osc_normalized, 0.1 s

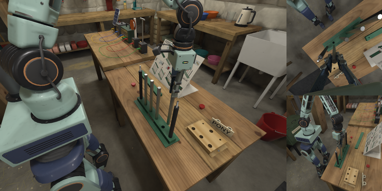R 447 -105 276, -1 0 -100, 39 92 0, 17. Base. Camera 124 -415 621, 37 66 -65, 86 -50 -1

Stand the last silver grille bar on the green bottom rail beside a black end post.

[-0.030, 0.016, -0.014, 0.000, 0.000, 0.000, 0.99, 0.000, 0.000, 0.000]
